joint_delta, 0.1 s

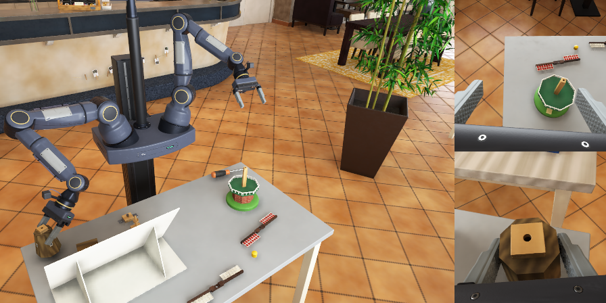R joints 77 64 51 109 34 -74 123, 411 -563 87, 27 -71 -65, -94 -35 0, 64. L joints 49 -19 11 122 43 34 102, 395 378 422, 77 -5 -64, -7 -100 0, 110. Torso joints 581. Base. Camera 1480 -535 1018, -69 50 -52, 56 83 5

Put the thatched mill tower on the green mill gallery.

R504457532568548504451490
